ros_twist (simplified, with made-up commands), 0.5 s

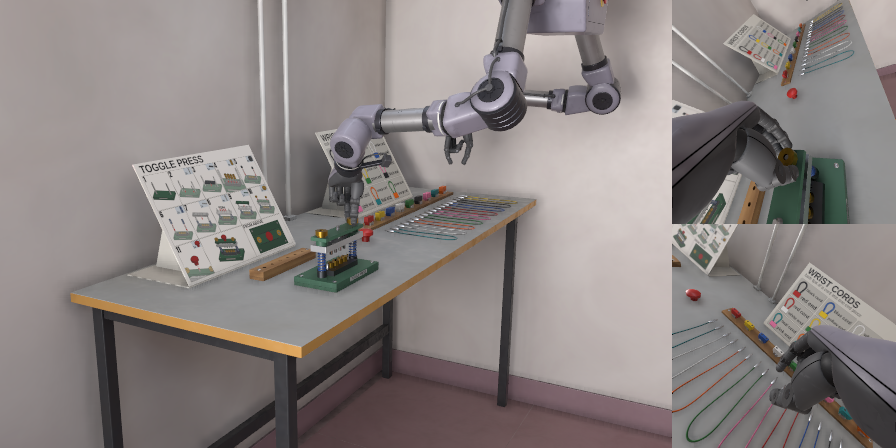R 352 -299 182, -4 13 -99, 96 26 0, 13, tips 15 27 125, 22 67 126, 5 43 74, -11 40 66, -27 38 59. L 365 365 127, 0 0 -100, -55 83 0, 23, tips 15 -26 125, 22 -64 126, 5 -64 125, -11 -40 66, -27 -38 60. Base. Camera -411 1809 496, 48 -85 -23, -87 -49 0

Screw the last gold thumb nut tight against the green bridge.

right_twist: {linear: {x: 0.000, y: 0.000, z: 0.000}, angular: {x: 0.00, y: 0.00, z: 0.00}}
right_gripper: {position: 0.013}
right_thumb: {thumb_x: 0.000, thumb_y: 0.000, thumb_z: 0.000}
right_index: {index_x: 0.000, index_y: 0.000, index_z: 0.000}
right_middle: {middle_x: 0.000, middle_y: 0.000, middle_z: 0.000}
right_ring: {ring_x: 0.000, ring_y: 0.000, ring_z: 0.000}
right_little: {little_x: 0.000, little_y: 0.000, little_z: 0.000}
left_twist: {linear: {x: 0.000, y: 0.000, z: -0.002}, angular: {x: 0.00, y: 0.00, z: -0.20}}
left_gripper: {position: 0.003}
left_thumb: {thumb_x: 0.006, thumb_y: -0.062, thumb_z: -0.022}
left_index: {index_x: -0.001, index_y: 0.026, index_z: -0.011}
left_middle: {middle_x: 0.000, middle_y: 0.025, middle_z: -0.011}
left_ring: {ring_x: 0.000, ring_y: 0.001, ring_z: -0.010}
left_little: {little_x: 0.000, little_y: 0.000, little_z: -0.006}
cmd_vel: {linear: {x: 0.000, y: 0.000}, angular: {z: 0.000}}
